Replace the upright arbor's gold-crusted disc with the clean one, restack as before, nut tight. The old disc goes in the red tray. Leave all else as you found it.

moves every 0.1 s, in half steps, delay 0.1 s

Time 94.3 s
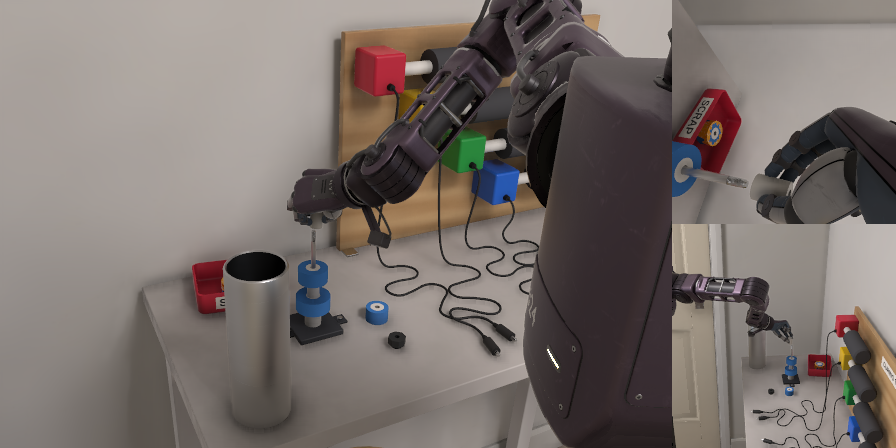C526 R498606472500569573400495505013t514525604i520549605m505551605r491536547l482536543e563527461

R542536436490500495500
R543552435490500495500
R536572447495500494500
R526590460500500494500t499511497
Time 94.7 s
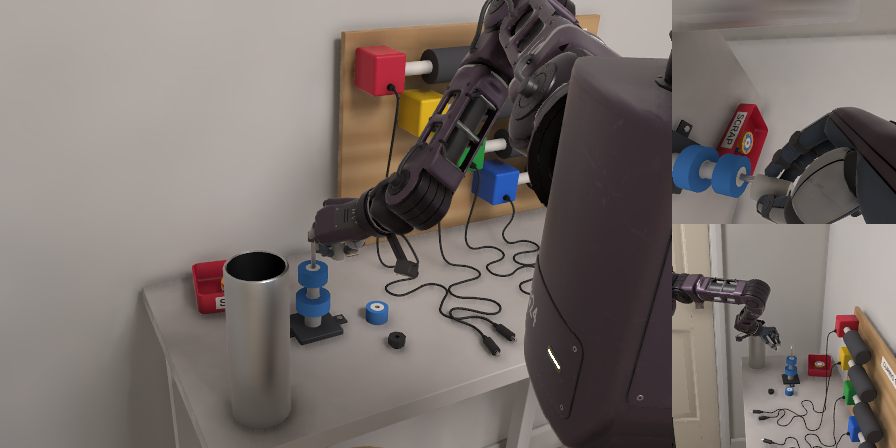C526 R505614461502573569400498505013t514525604i520549605m505551605r491536547l482535543e561530462

R519614470502500493500t499510497
R514622474500500494500
R511614479500500494500t500511497m500494498
R506594486500500494500t501513496i498493497m500494497
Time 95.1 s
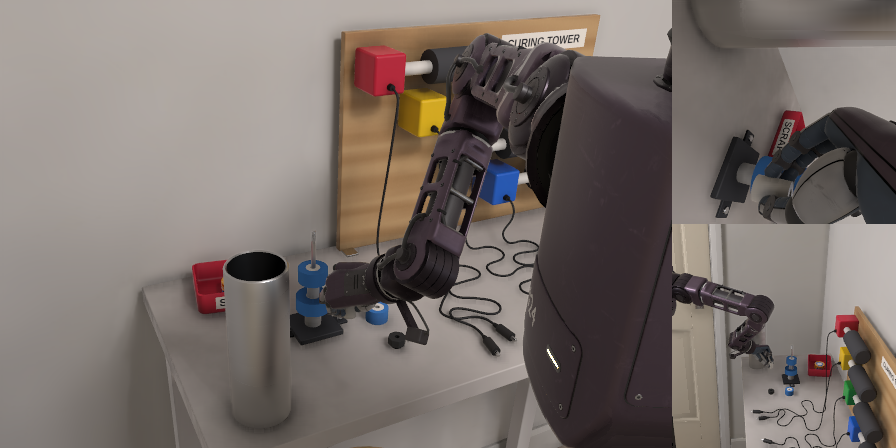C526 R510639455505572569400503504013t512525604i520549605m506552605r491536547l482536543e551553461

R503568492502500496500t501514496m499493497
R500546494m499493497e482534489
R500526497t501512497i499494498m500495498
R499514499t501510497i500495498
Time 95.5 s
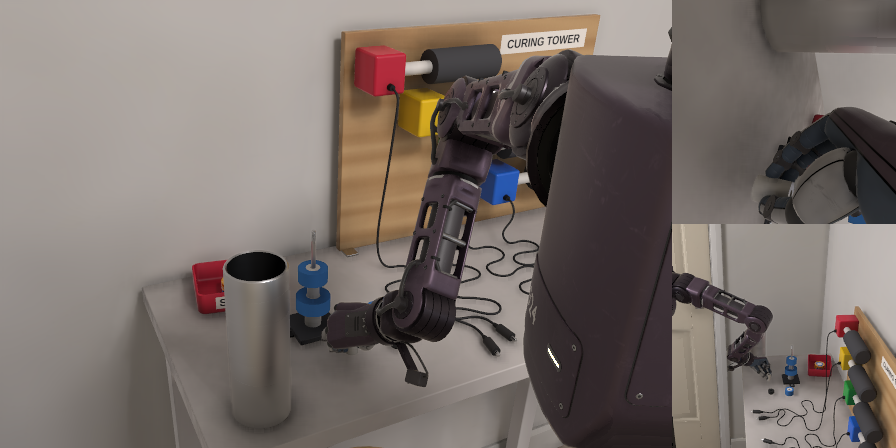C526 R510650455506571570400504504012t512525604i519549605m505552605r491536547l482536543e548562459

R499514499
R499514499
R500514497m499496498
R500510497
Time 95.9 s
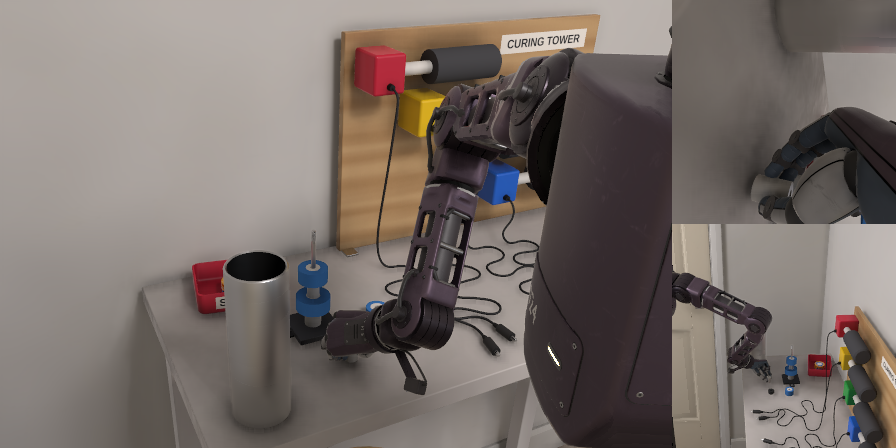C526 R510653455506572570400504505013t512525604i520549605m506552605r491536547l482536543e547564458

R499506499
hold
Rt501512497m500495499
Rt501514496i498494498
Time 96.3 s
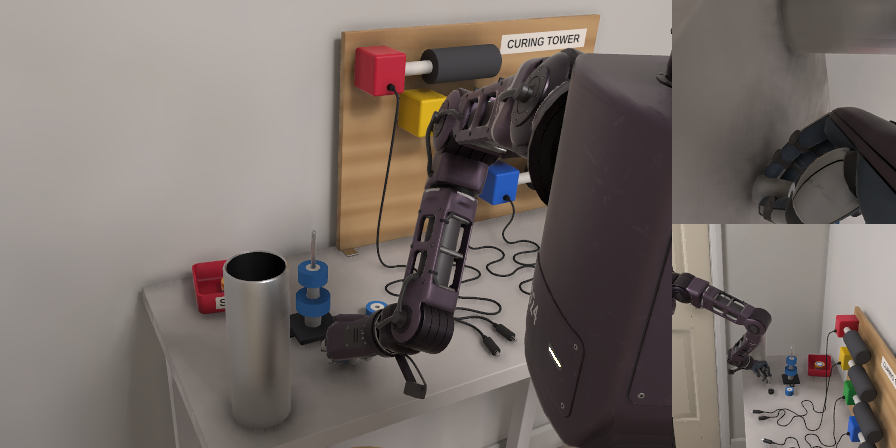C526 R510654454506571570400504505013t512525604i520548605m505551604r491536547l482535543e547565458

Rt502515495m500494498
Rt501508498i499497499m500497499
Rt500499500i501500500m500500499
Rt500497500i501502500m500502500
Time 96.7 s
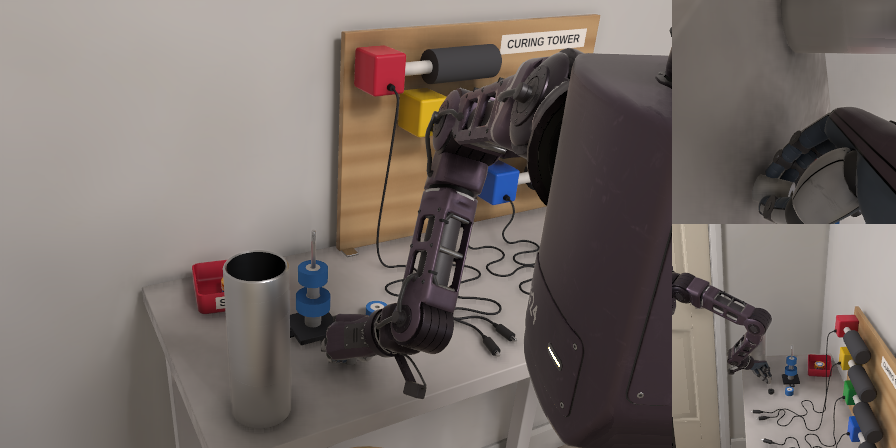C526 R510654455506571570400504505013t512525604i519549605m505551605r491536547l482536543e547565458

Rt500496500i501504500m500504500
Rt500491500i501513500m500511500r500500501l500500501
Rt500493500i500512500m500509500r500497503l500498504
Rt501496500i500510500r500498505l500499503
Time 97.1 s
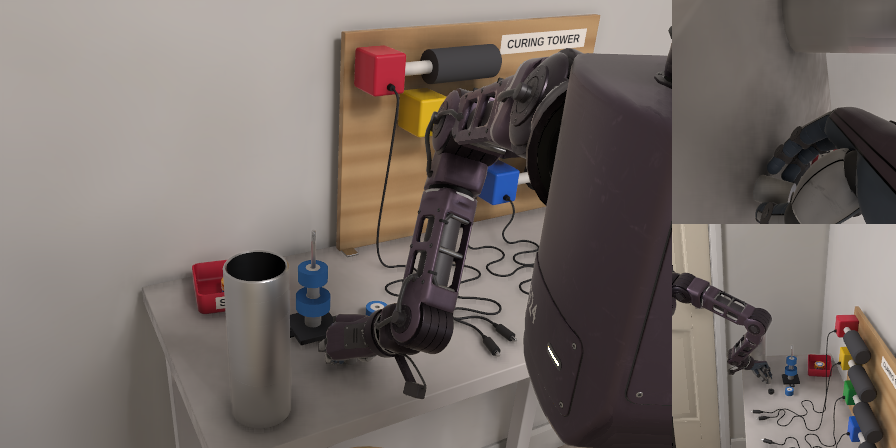C526 R510654455506572570400504505027t512518604i521556605m505559605r491536548l481535543e547565458

Ri499506500r500499503l501498504
Ri499504500r500500502l500500502
Ri499502500r500500502
R500492497i500499500l500500501
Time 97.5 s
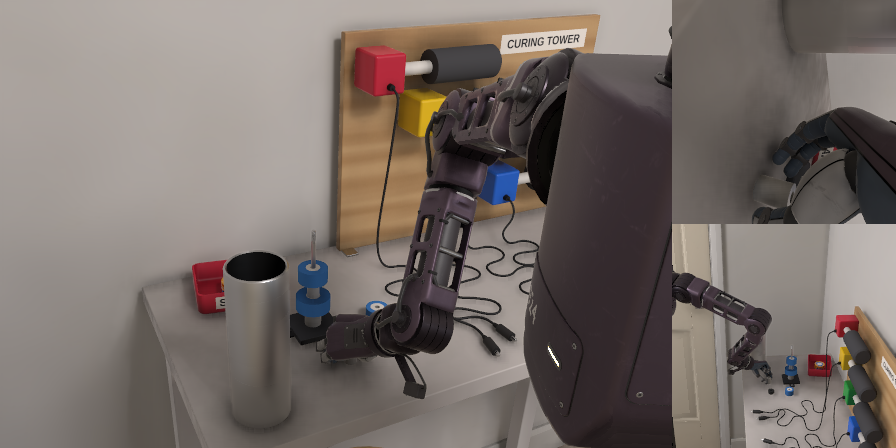C526 R510654455506572570400504505035t513516604i520565605m505562605r491534552l481534547e547565458

R500480497497500500500r500500502l501500501
R500470500496500501500
R500464500491500502500r500500502l500500501
R500466500488506505500l500500501
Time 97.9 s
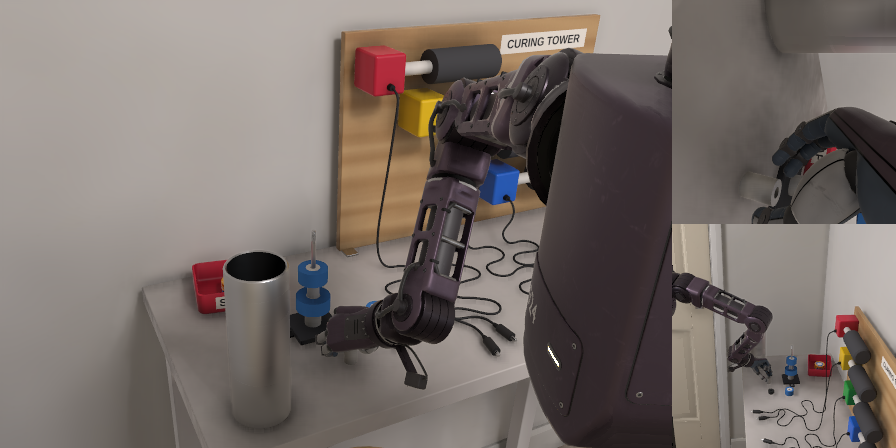C526 R510650455506573568400504504034t513516604i520563605m505562605r491534554l482534548e548562459

R499470501484516506500
R498478504477528507500
R498482504471540510500
R500484506467548511500l501499500
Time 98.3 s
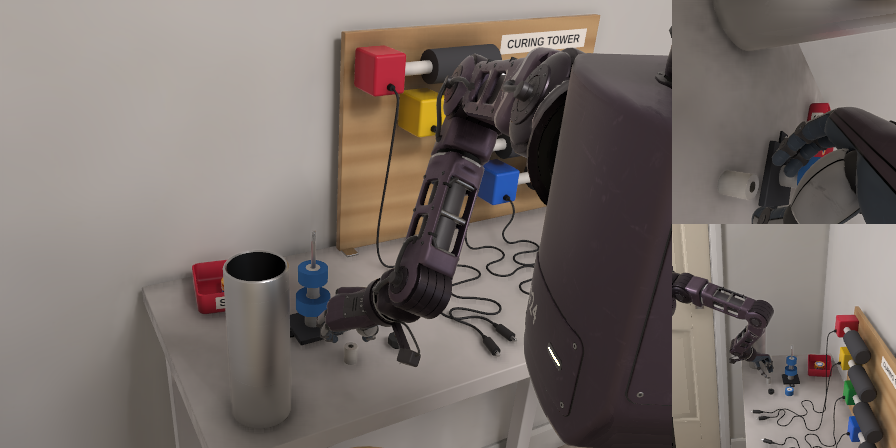C526 R510644455512584553402500522034t513516604i520563605m505562605r491534555l482534549e551553461

R498488504467552514500
R498492504466552516500l500499501
R501498504466552519500
R501500504465552523500
